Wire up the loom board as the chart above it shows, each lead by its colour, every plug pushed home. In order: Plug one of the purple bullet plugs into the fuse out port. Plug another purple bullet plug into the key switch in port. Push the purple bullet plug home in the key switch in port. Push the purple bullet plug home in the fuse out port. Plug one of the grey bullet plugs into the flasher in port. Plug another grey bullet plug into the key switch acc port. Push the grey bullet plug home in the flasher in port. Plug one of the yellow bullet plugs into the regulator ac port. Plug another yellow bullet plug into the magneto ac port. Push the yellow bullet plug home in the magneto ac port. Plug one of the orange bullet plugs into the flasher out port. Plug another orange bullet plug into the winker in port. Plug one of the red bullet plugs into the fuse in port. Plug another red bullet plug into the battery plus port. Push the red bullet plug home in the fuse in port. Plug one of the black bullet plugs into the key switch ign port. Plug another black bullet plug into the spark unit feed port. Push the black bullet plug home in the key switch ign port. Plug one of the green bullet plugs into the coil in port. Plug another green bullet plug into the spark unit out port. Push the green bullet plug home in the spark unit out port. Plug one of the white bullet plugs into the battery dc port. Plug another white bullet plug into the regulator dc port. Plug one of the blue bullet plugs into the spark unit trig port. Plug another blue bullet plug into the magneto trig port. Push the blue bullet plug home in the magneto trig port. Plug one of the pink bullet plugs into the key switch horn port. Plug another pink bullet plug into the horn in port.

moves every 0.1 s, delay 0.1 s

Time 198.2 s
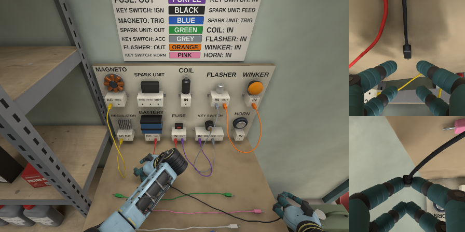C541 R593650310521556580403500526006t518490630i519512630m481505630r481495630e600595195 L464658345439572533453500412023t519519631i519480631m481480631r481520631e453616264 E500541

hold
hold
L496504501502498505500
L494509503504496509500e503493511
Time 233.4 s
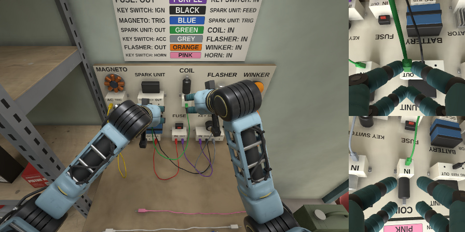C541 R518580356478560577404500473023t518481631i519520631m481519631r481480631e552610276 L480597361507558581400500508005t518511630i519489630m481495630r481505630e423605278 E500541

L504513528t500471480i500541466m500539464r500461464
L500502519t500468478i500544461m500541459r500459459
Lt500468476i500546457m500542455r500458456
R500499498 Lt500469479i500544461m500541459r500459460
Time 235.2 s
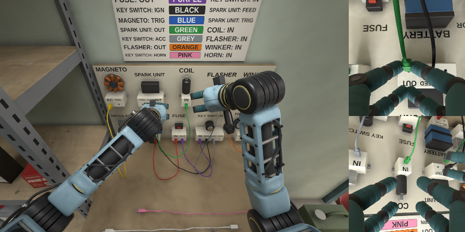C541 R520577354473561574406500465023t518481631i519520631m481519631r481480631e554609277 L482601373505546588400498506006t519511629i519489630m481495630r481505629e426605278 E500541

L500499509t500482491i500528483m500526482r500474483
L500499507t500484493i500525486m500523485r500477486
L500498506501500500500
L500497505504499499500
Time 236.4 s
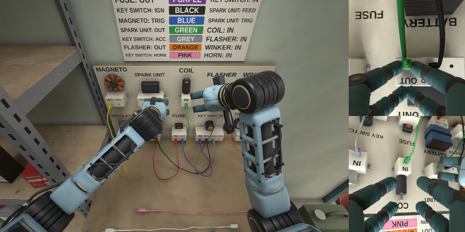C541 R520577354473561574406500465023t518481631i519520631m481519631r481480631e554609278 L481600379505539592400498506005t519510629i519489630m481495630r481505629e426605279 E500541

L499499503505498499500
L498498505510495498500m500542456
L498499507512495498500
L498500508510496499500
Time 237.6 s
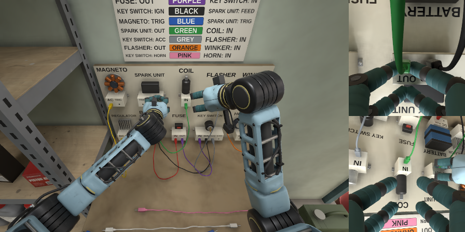C541 R520577355472561574406500465023t518481631i519520631m481519631r481480631e554609279 L481599384499527596400500499004t519508627i519488631m481496629r481504629e429607280 E500541

hold
hold
hold
hold
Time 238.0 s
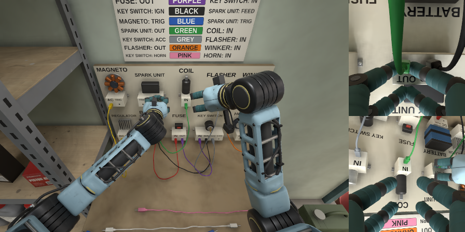C541 R520577355472561574406500465023t518481631i519520631m481519631r481480631e554609279 L481600384499527596400500499004t519508627i519488631m481496629r481504629e429606280 E500541

hold
hold
hold
hold
Lt500471481i500548455
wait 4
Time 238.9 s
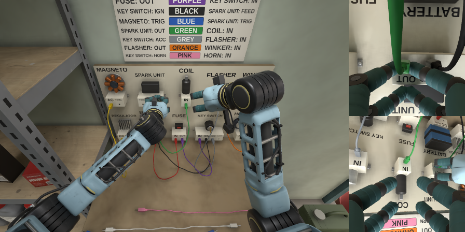C541 R520577355473561574406500465023t518481631i519520631m481519631r481480631e554609279 L481600384499527596400500499004t519507627i519487631m481496629r481504629e429606280 E500541

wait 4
L498502506t500482490i500535477m500531477r500470477
L499501504t500497498i500507497m500506497r500494497
L500500502t500502500i500498500m500498500r500502500
L500499500t500503501i500497500m500497500r500503500
L501499498t500503501
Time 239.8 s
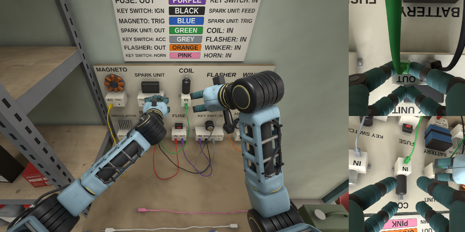C541 R520577355473561574406500465023t518481631i519520631m481519631r481480631e554609279 L481599383499527596400500499006t519508626i519485631m481494630r481506630e429607279 E500541

L501499497
L500500494
L500502489t500501500
L500502479
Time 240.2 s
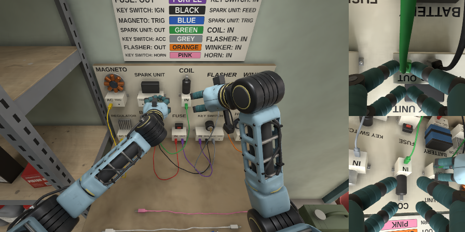C541 R520578354473561574406500465023t518481631i519520631m481519631r481480631e554608277 L481599381499526596400500499012t519511627i519483631m481492630r481508630e429607278 E500541

L500501471
L500499476
Lt500500501m500494500r500505500
Lt500501502m500493501r500507501
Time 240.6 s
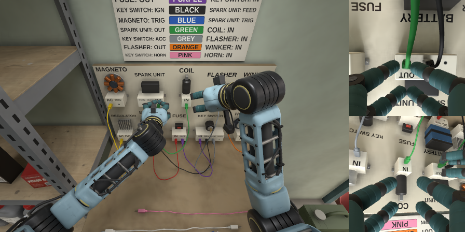C541 R520577354472561574406500465023t518481631i519520631m481519631r481480631e554609277 L481600373500526597400500499012t519512627i519483631m481492630r481508630e426610273 E500541

Lt500503503m500493501r500507501
Lt500504502
L500499498t500503502r500503501
Lt500498501i500506500m500504501r500497501
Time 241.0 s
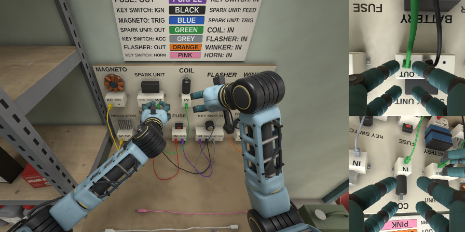C541 R520578354473561574406500465023t518481631i519520631m481519631r481480631e554608277 L481600373499526597400500499015t519514630i519483631m481485631r481515630e426610273 E500541

L500499499
Lt500495500i500506500r500495500
L500499502t500496499i500506498m500506498r500494498
L500500503t500487494i500520490m500520490r500481490
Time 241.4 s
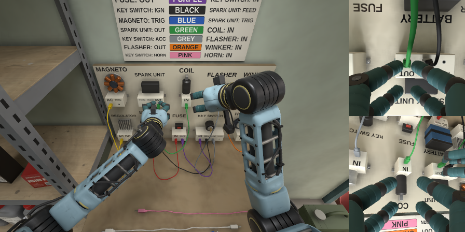C541 R520577354473561574406500465023t518481631i519520631m481519631r481480631e554608277 L481600373499526597400500499007t519512631i519488631m481488632r481512631e426610273 E500541

L500500506t500496498i500508496m500509496r500492497
L500500508t500491496i500516492m500514493r500487494
L499500511t500487493i500521488m500519489r500482490
L499501514t500488495i500519490m500517491r500483491
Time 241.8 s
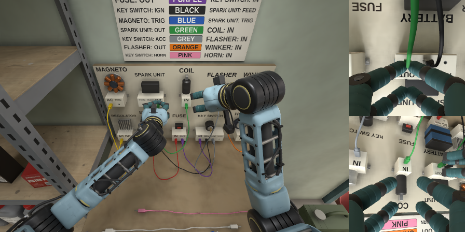C541 R520577354473561574406500465023t518481631i519520631m481519631r481480631e554609278 L481600375499526596400500499000t518509629i519492630m481495629r481506629e427610275 E500541

L498502517t500492497i500513494m500510495r500490495
L498502518t500497500i500506498m500504499r500496499
Lm500503499r500497499
Lt500497500i500507498m500505498r500496498
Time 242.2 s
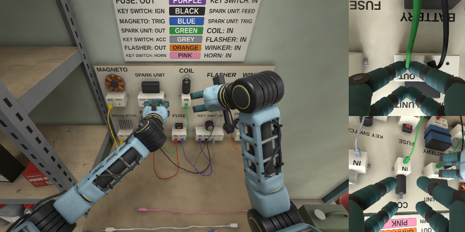C541 R520577355473561574406500465023t518481631i519520631m481519631r481480631e554609279 L481600378500527596400500499000t519509629i519492629m481495629r481506629e428609277 E500541

L498502512t500496499i500509497m500507497r500494497
Lt500494498i500510496m500508496r500492496
Li500511496m500509495r500491496
Lt500492498i500512496m500510495r500490496
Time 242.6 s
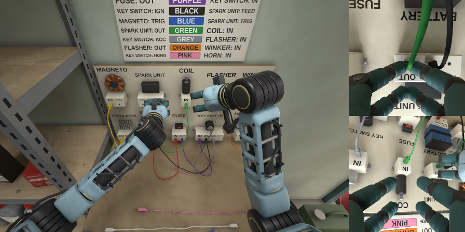C541 R520577355473561574406500465023t518481631i519520631m481519631r481480631e554609279 L481600379500527596400500500001t519509630i519492629m481494630r481506629e428608278 E500541

Lt500492497i500513495m500511495r500489495
Lt500491496i500514494m500512494r500488494
Lt500490496i500516493m500513493r500487493
Lm500514493r500486493
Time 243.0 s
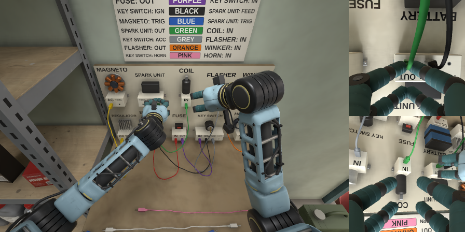C541 R520577355473561574406500465023t518481631i519520631m481519631r481480631e554609279 L481600379500527596400501500001t519509630i519492629m481495629r481506629e428608278 E500541

L498502506t500494498i500511496m500508496r500492496
L499501504t500503500i500499500m500497500r500503500
L499500502500500500500t500509502i500489502m500487502r500512502
L499500500t500510502i500487502m500486502r500513502
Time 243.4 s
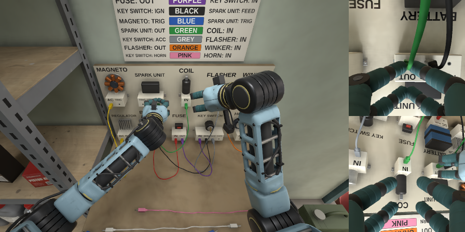C541 R520577355473561574406500465023t518481631i519520631m481519631r481480631e554609279 L481600379500527596400500500001t519510630i519492629m481494629r481507629e428608277 E500541

L499499498t500510501i500487502m500489501
L500497494500500500500i500493501
L499490485495500500500t499506501i500498501
L498483475489500500500i500501500
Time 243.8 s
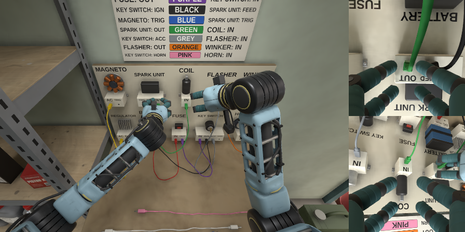C541 R520578354472561574406500465023t518481631i519520631m481519631r481480631e554608277 L481600377500527596400501500023t519519631i519479631m481481631r481519631e427608275 E500541

L496478460481500500500t500502501
L493480448475500501500t500498500
L482495444477501501500t500497499
L471515446482501501500t500497499
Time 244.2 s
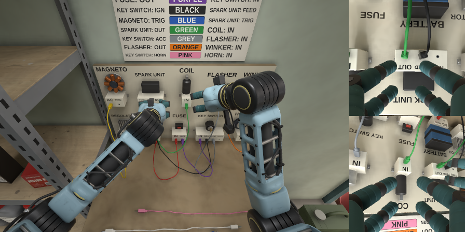C541 R520577354473561574406500465023t518481631i519520631m481519631r481480631e554609277 L480594366499545589400501499026t518523632i519480631m481480631r481519631e427607277 E500541

L460532452489500500500
L456538456493499500500
L462534464495499500500
L472527473
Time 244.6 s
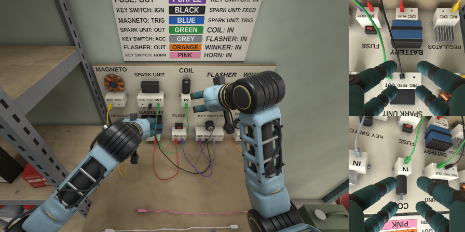C541 R520577354472561574406500465023t518481631i519520631m481519631r481480631e554609277 L468602348500559581400501500024t518520631i519480631m481480631r481519631e417612266 E500541

L484516484
hold
L499502497499500501500
hold
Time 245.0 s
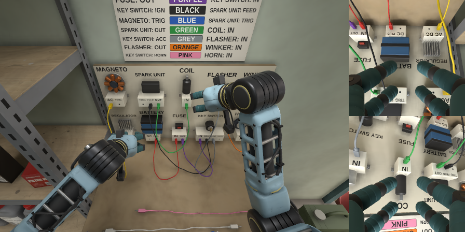C541 R520577354473561574406500465023t518481631i519520631m481519631r481480631e554608278 L461610342500561579400500500024t518520631i519480631m481480631r481519631e409613257 E500541

hold
hold
hold
R500501499 L501501499e503504499
R501508499e499508500 L501508499e503510499
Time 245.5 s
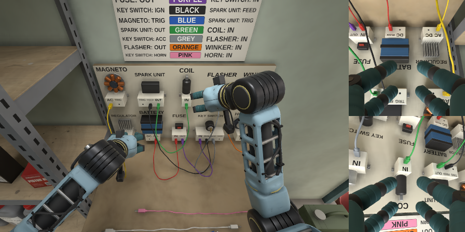C541 R520577354473561574406500465023t518481631i519520631m481519631r481480631e554609278 L461610342500562579400500500024t518520631i519480631m481480631r481519631e409613257 E500541

R501516499e499516500 L500516499e502518499
R501523499e499523500 L500523499e500523500
R500524499e499524502 L500524499e500525501
R500519499e499520502 L500519499e500521501
